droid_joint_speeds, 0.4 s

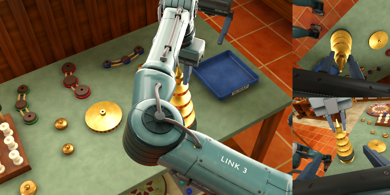R joints 59 58 -44 98 -52 79 -59, 450 -178 287, -6 86 -50, 100 7 0, 110. L joints 105 8 -91 84 105 -93 -11, 441 -31 263, 0 0 -100, 100 6 0, 35. Torso joints 380. Base. Camera 195 504 891, 35 -54 -77, -87 -49 -5

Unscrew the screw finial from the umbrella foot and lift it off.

[0.00, 0.00, 0.00, 0.00, 0.00, 0.00, 0.00, 0.00, -0.11, 0.00, 0.14, 0.00, -0.12, -0.11, -2.02, 0.68, -0.001, 0.000, 0.000, 0.000]
